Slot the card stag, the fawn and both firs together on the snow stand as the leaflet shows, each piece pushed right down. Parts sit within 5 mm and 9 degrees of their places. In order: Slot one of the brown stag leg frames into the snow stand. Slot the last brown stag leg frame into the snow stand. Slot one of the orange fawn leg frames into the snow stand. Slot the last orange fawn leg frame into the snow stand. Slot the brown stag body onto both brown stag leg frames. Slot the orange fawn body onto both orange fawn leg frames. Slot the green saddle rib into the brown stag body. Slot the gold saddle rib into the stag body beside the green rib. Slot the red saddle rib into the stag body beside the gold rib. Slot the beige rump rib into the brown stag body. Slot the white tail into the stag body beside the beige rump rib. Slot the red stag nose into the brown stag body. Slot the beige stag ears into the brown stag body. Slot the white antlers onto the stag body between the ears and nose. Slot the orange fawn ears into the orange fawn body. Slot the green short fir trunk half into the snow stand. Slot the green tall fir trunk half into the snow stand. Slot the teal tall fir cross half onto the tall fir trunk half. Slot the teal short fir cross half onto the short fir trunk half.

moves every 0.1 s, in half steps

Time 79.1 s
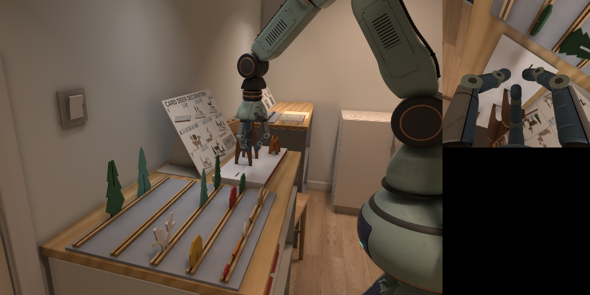C516 R523570492501600502405500532021t500482647i516510646m484509647e576451453

R463528413
R469530431
R480530454498498501500
R489526474
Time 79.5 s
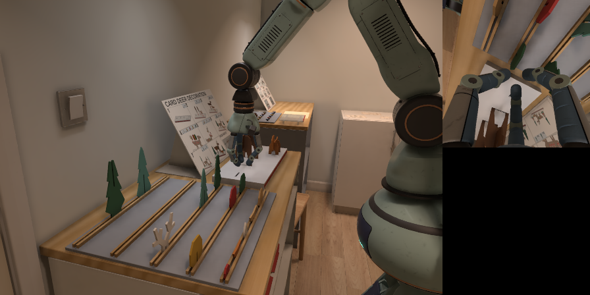C516 R516576476501600501405500531021t500482647i516510646m484509647e571453450

R495516489
hold
hold
hold
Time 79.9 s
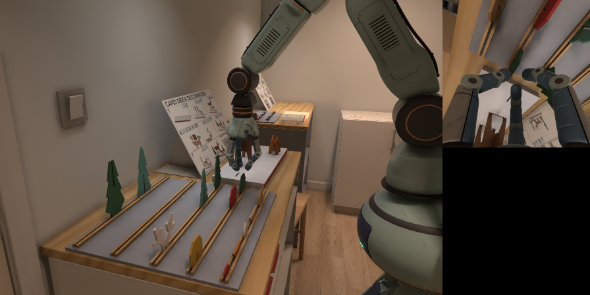C516 R516578475500600500405500531021t500482647i516510646m484509647e570453450

R502512499
R503526497t500506500i496498500m505498500
R503532497
R502528499t500506500i496498500m505498500
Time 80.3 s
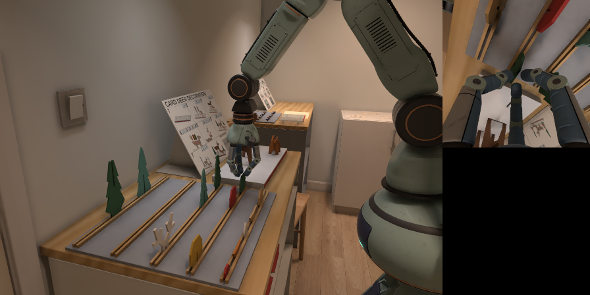C516 R516583474500600500405500531013t500487647i513508646m488507647e567455451

R502518499t500506500i496497500m505497500
Rt500506500i496497500m504497500
Rt500501499i496497500m500499499
Rt500500499i495497500m499499499
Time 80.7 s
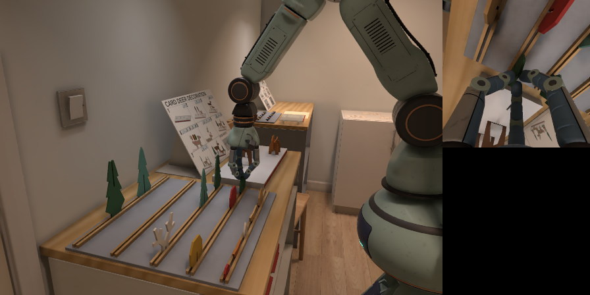C516 R516585474500600500405500531008t500489648i510507647m490507647e566456451

Ri495496499
Rt500509496i493495495m508495495
R498498501t500521488i479487484m524486484
R498484501t500531478i469481469m534480470
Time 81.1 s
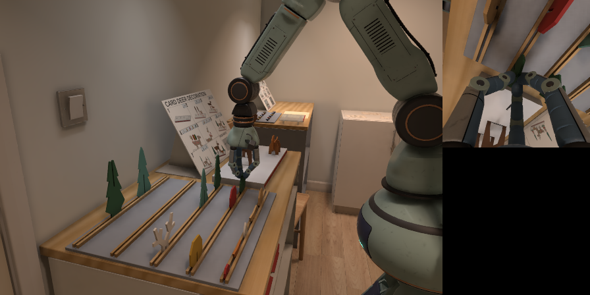C516 R516584474500600500405500531000t500491646i506505646m494505644e566456451

R500468500500502500500t500533476i468479466m533479468
R502452505500508500500t500532476m531479469
R503442512500514500500t500531477i467479465m532479467
R503440521500522500500
